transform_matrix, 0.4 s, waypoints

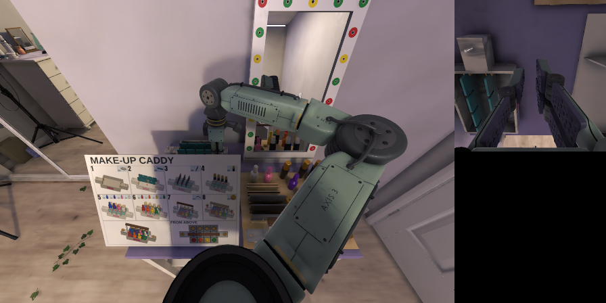R 673 40 125, 1 1 -100, -100 1 -1, 15. Base. Camera 238 0 554, 72 0 -69, 1 -100 0
matrix: -0.012 -1.000 0.009 0.673 -1.000 0.012 0.010 0.040 -0.010 -0.009 -1.000 0.125; gripper: 0.015
base: 0.000 0.000 0.000

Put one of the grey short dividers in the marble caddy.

matrix: -0.003 -1.000 -0.002 0.635 -1.000 0.003 0.004 -0.112 -0.004 0.002 -1.000 0.122
